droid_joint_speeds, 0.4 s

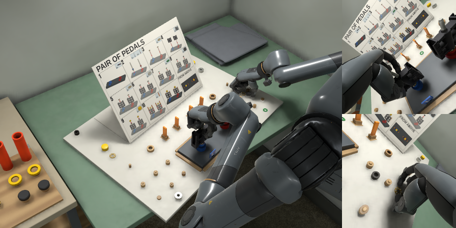R joints 3 68 -41 108 27 -34 44, 502 -326 11, 0 1 -100, 98 19 0, 11, tips 17 27 108, 26 65 109, 6 43 75, -13 40 67. L joints 23 34 -63 124 -3 -88 64, 453 33 116, 6 10 -99, -99 14 -4, 8, tips 18 -28 107, 25 -60 109, 6 -45 63, -14 -43 56. Torso joints 720. Base. Camera -31 740 1045, 46 -54 -71, -76 -66 0

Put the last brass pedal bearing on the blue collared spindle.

[-0.01, 0.00, 0.00, 0.00, 0.00, 0.00, 0.00, 0.92, 0.000, -0.001, 0.000, -0.001, -0.005, 0.000, 0.000, 0.000, 0.000, 0.000, 0.000, 0.000, 0.08, -0.02, 0.13, 0.16, 0.14, -0.20, -0.11, 0.78, 0.000, 0.025, 0.001, 0.003, -0.023, 0.000, 0.000, 0.003, 0.013, 0.000, 0.003, 0.013, 0.000, 0.000, 0.000, 0.000]
